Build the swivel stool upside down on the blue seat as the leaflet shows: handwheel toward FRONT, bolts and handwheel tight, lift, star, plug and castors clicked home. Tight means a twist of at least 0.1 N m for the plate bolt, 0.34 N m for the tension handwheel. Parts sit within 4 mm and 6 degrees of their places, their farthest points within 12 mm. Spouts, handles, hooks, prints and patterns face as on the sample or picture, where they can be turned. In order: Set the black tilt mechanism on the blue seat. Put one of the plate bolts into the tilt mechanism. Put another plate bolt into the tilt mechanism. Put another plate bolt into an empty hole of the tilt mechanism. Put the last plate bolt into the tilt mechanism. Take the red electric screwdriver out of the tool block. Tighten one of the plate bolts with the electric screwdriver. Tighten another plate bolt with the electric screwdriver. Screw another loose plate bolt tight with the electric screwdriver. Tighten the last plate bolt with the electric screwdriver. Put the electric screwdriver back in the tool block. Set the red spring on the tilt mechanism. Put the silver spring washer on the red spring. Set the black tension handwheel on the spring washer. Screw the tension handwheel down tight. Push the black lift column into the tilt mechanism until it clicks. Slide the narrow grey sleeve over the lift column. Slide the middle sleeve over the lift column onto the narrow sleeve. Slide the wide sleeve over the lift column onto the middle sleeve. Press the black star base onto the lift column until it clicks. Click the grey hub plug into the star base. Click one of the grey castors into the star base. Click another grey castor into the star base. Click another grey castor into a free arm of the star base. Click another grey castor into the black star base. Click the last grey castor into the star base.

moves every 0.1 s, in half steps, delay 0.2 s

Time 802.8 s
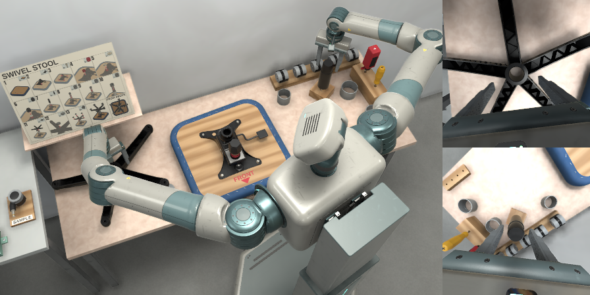C560 R597901565500600500410500544070e663815515 L377926465500600500582500558122e405816396

R500556498
R500534498
R501518496
R500506498
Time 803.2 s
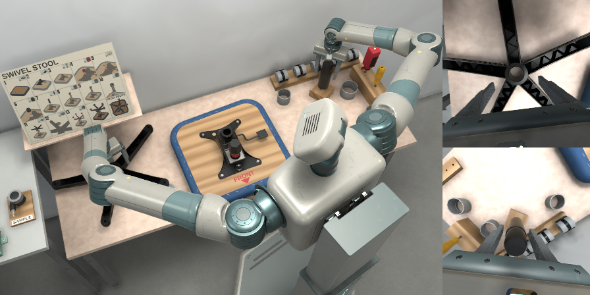C560 R597912565500600500410501544070e662819515 L377926465500600500582500558122e405816396

hold
hold
hold
R500498498500500500460
R500498498500500500460
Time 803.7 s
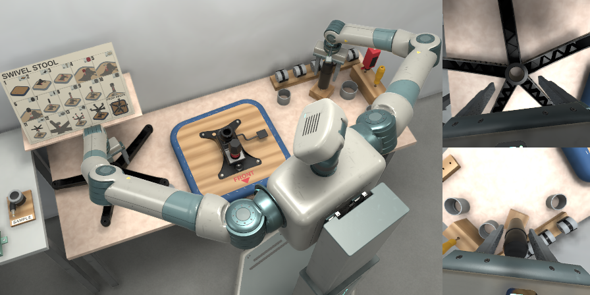C560 R597914565500600500410500544070e661820515 L377926465500600500582500558122e405816396

R500496498500500500460
R498496498500500500490
R498496498500500500490
R498496498500500500490
hold
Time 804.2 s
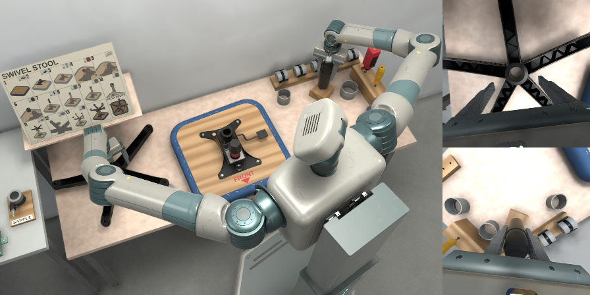C560 R597914565500600500410500544049e661820515 L377926465500600500582500558122e405816396

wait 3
R501490496
R501480496
R501462496
R498442498e504478501
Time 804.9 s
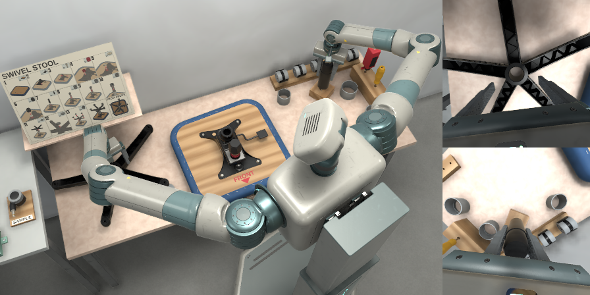C560 R597913565500600500410501544049e662820515 L377926465500600500582500558122e405816396

R498424498e506470501
R498408498
R497406495
R491410493
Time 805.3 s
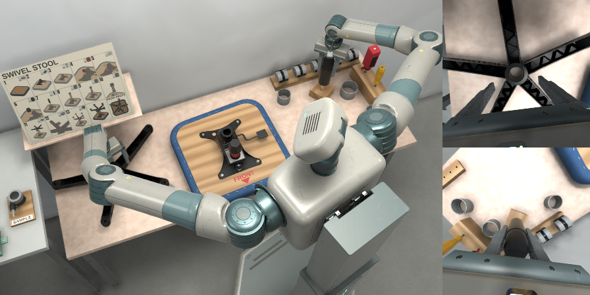C560 R597903565500600500410500544049e663815515 L377926465500600500582500558122e405816396

R475422480
R454432469
R428446451
R408458438
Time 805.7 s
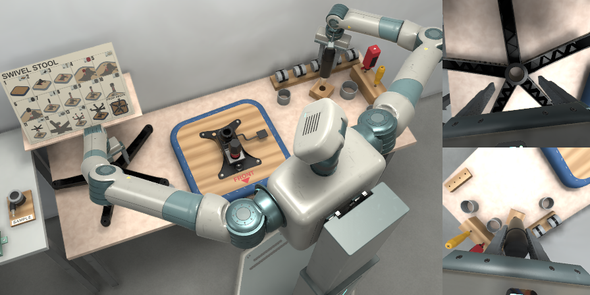C560 R592889562500600500410501544049e664812515 L377926465500600500582500558122e405816396

R393466428
R390470425
R388470425e426506540
R388470423e417504541
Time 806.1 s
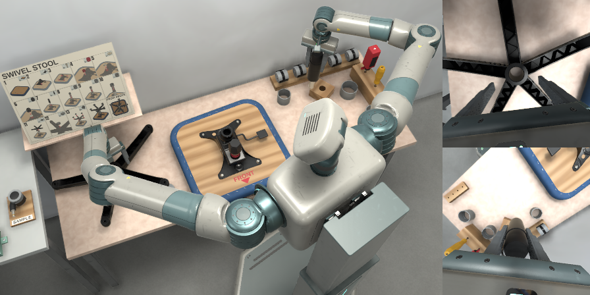C560 R577885552501600500410501544049e655813520 L377926465500600500582500558122e405816396

R386468423e409500541
R388470423e405504539
R388470423e394506537
R388470423e388500534
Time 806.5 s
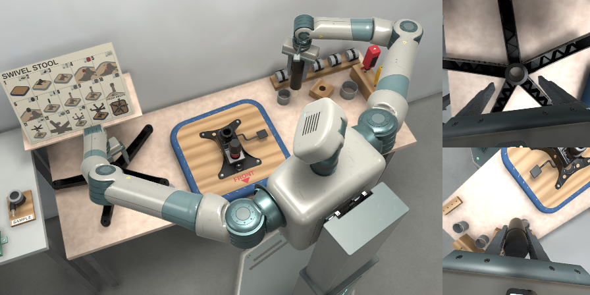C560 R557881539501600500410501544049e641814527 L377926465500600500582500558122e405816396

R388470423
R388470423
R388470423
R388470423
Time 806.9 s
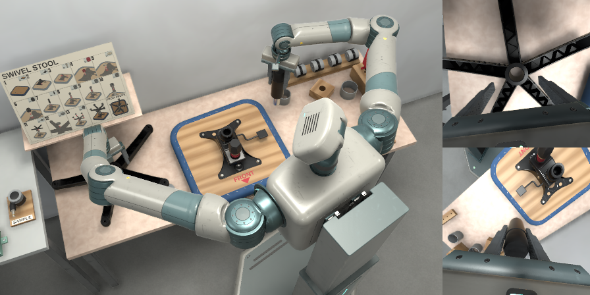C560 R537877526501600500410501544049e622814532 L376926465500600500582500558122e405816396

R390470425
R390470425e370490501
R388472425e366492493
R390476423e369490487
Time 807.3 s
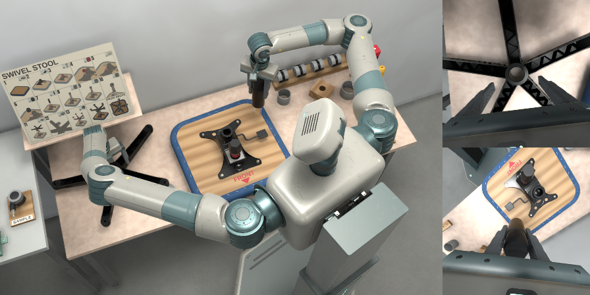C560 R518873513501600500410501544049e599814534 L376926465500600500582500558122e405816396

R396484426e374498480
R405492434e390498478
R423500446
R445504462
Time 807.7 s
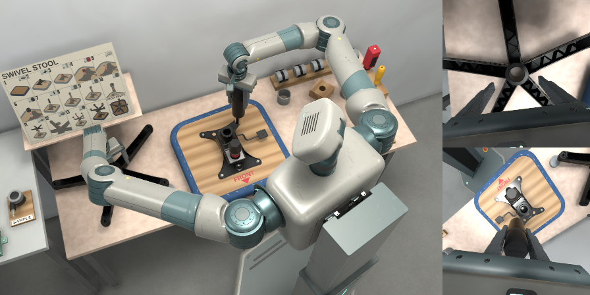C560 R499871501501600500410501544049e577813531 L376926465500600500582500558122e405816396

R471506478
R490502488
R499498496
hold
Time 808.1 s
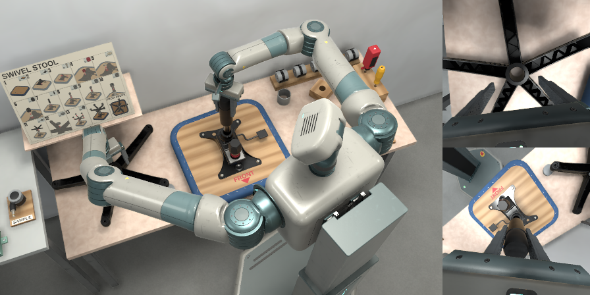C560 R491874496501600500410501544049e569814528 L376926465500600500582500558122e405816396

hold
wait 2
R506494499
hold
R506492501
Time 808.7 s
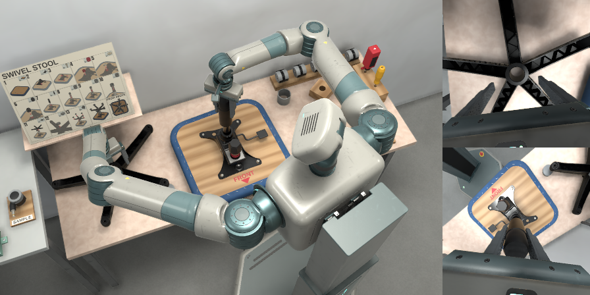C560 R491874496500600500410501544049e569814528 L376926465500600500582500558122e405816396

hold
hold
R504492499
hold
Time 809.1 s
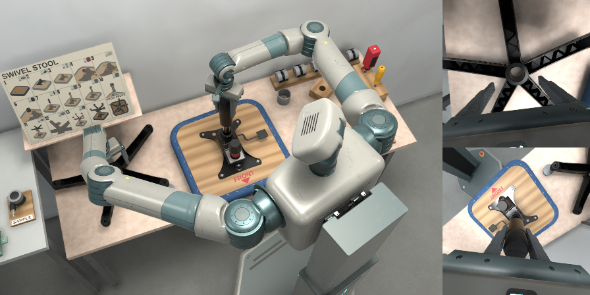C560 R491874496500600500410501544049e569814528 L376926465500600500582500558122e405816396

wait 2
R504494499500500502500
R505496497
R505504497
R503512496
R502520498
